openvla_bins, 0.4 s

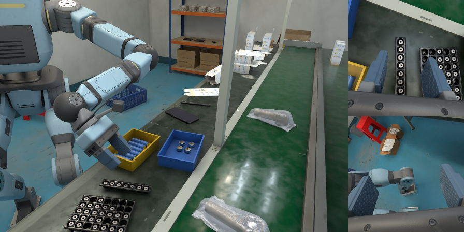R -661 -79 607, 75 22 62, 28 75 -60, 94. L -142 104 650, 67 73 13, -30 43 -85, 52. Camera 1252, 2 -89 -45

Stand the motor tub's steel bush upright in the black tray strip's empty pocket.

128 128 128 128 128 128 255 114 99 118 124 133 117 254
